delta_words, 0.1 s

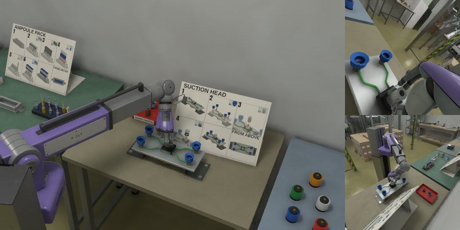R 23 1265 1350, 1 100 1, 3 1 -100, 37, tips 15 21 122, 24 73 123, 6 73 123, -8 29 65, -16 31 56. Camera 1392, 2 64 77, 100 -3 0

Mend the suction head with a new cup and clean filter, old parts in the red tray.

R right 0 cw 7 tipleft 1 close 15t502525492i498485498m499487495r500500498l500500502
